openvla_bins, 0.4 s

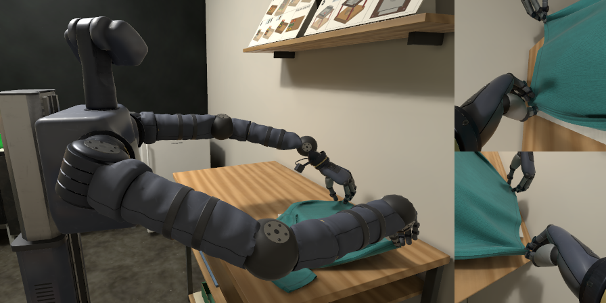R 445 236 766, 38 84 39, 35 -52 78, 0, tips 14 44 124, 21 54 127, 3 47 125, -12 47 121, -27 49 109. L 400 167 1029, 27 87 42, -74 -9 67, 18, tips 15 -30 125, 21 -64 126, 4 -61 126, -13 -62 122, -28 -65 109. Base. Camera 1300, -1 -97 -26

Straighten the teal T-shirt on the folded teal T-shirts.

128 128 128 128 128 128 0 128 128 128 128 128 128 128 128 128 128 128 128 128 128 128 129 128 127 128 128 128 22 127 130 127 128 132 128 128 134 127 128 134 128 128 134 128 128 128 128
